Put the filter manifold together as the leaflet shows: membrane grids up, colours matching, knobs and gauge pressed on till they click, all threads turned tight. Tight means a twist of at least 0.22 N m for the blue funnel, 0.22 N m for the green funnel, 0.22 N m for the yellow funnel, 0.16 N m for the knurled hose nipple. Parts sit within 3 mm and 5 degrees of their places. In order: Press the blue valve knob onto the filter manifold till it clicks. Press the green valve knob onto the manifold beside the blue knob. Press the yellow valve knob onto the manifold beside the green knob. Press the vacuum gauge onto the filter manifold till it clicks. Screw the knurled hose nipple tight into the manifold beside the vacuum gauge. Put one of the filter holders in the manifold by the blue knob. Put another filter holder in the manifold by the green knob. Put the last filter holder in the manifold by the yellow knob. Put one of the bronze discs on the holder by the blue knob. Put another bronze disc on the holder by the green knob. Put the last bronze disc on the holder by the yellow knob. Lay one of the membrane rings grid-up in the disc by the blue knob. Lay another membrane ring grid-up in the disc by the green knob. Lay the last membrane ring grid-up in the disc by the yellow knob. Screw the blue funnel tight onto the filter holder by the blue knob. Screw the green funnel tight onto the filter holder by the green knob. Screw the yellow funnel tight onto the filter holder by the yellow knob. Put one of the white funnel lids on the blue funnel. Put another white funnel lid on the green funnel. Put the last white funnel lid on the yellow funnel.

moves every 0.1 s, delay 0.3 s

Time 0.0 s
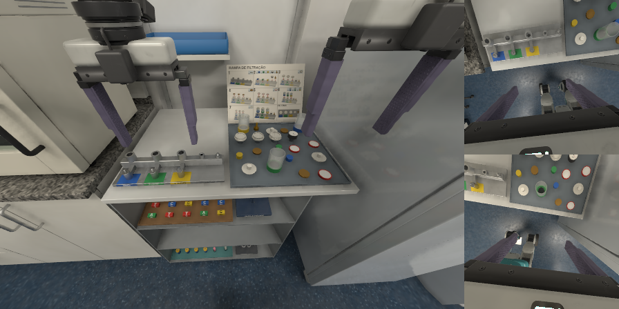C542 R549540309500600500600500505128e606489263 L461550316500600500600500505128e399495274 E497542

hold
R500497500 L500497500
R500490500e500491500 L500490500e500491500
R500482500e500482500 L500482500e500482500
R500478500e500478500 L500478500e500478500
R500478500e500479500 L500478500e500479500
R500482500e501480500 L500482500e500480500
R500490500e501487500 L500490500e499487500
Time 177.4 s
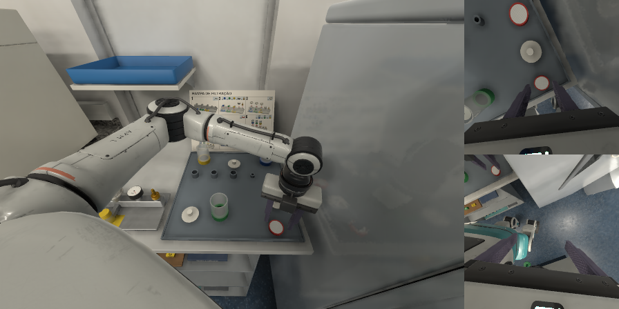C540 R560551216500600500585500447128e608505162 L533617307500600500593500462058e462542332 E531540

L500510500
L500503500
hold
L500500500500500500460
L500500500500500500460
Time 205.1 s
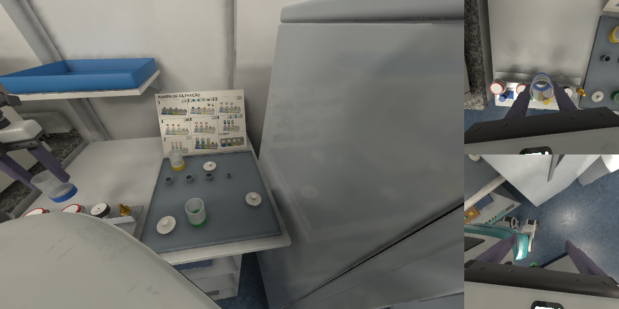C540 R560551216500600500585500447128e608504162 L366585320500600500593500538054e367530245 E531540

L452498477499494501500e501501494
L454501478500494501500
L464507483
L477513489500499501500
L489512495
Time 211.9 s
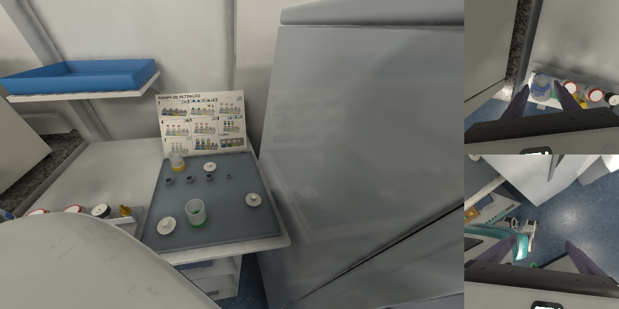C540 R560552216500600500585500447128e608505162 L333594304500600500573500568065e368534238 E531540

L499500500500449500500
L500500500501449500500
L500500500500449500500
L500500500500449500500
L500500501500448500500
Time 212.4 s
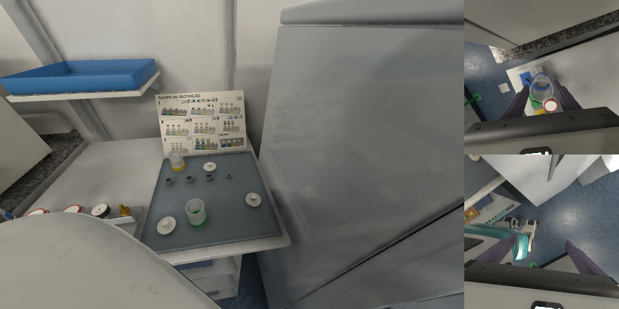C540 R560552216500600500585500447128e608505162 L333594304500600499495501600065e368534238 E531540

L500500500500448500500
L500500499500449500500
L500500499500449500500
L500500500500449501500
L500500500500460501500
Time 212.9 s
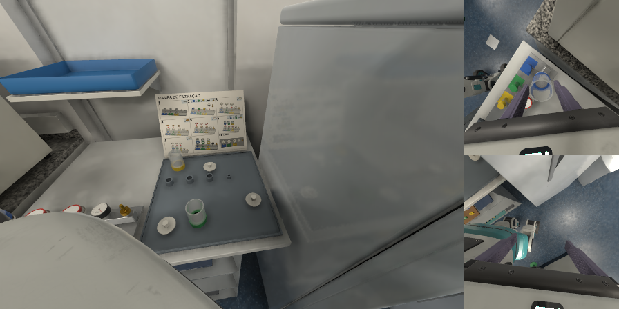C540 R560551216500600500585500447128e608505161 L333594304500600500410500543065e368532238 E531540

L500500500500481500500
L500500500500495500500
hold
L500500500500501500460
L500500500500501500460
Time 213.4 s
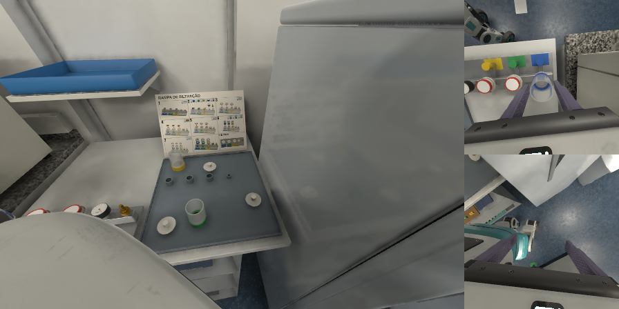C540 R560552216500600500585500447128e608505162 L333594304500600500402500479065e368531238 E531540

L500500500500500500460
hold
L500500500500500500490
L500500500500500500490
L500500500500512500490
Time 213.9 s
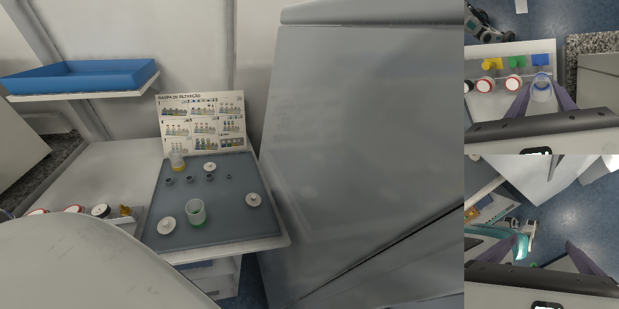C540 R560552216500600500585500447128e608505162 L333594304500600499402500479055e368531238 E531540

L500500500500532500500e500506499
L500500500500546500500
L500500500500551499500
L500500500500552499500
L501500500500551500500
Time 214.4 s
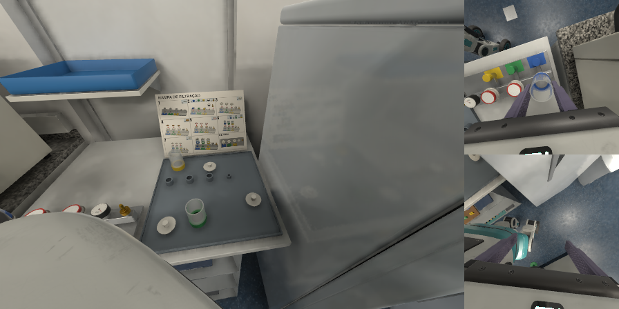C540 R560551216500600500585500447128e608505162 L333593304500600500402500520055e368532238 E531540

L501500500500551500500
L500500500500552499500
L500500500500552499500
L501500500500551500500
L501500500500551500500
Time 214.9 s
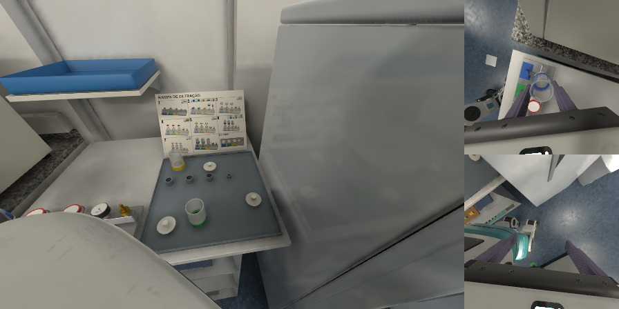C540 R560551216500600500585500447128e608505162 L333593304500600500462500592055e368532238 E531540

L500500500499552499500
L500500500499552499500
L501500500500551500500e500503500
L501500499500551500500
L500500500499552500500
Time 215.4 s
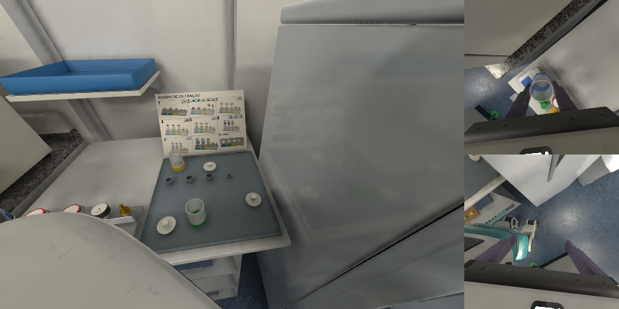C540 R560551216500600500585500447128e608505161 L333593304500600500555500584055e368533238 E531540

L500500500499552500500
L500500500499551500500
L500500499500551500500
L500500499500551500500
L500500500500551500500
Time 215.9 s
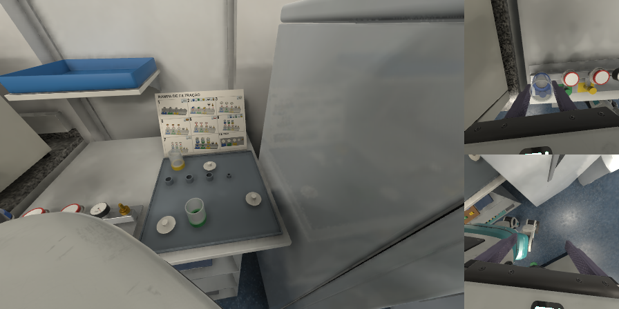C540 R560550216500600500585500447128e608504162 L333593304500600500600500502055e368533238 E531540

L500500500499552500500
L500500500500552500500
L500500500500551500500
L500500500500551500500
L500500500500552500500
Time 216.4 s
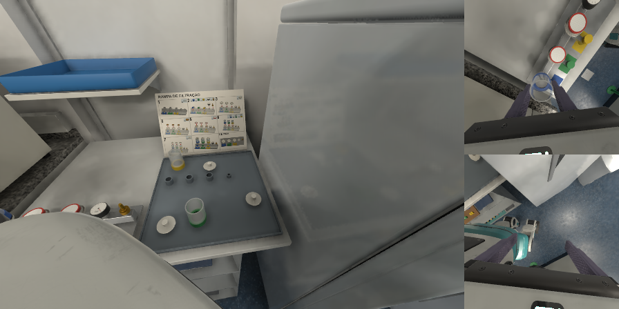C540 R560550216500600500585500447128e608504162 L333593304500600500558500419055e368533238 E531540

L500500500500552500500
L500500500500551500500
L500500500500551500500
L500500500501552500500e500506498
L500500500501540500500
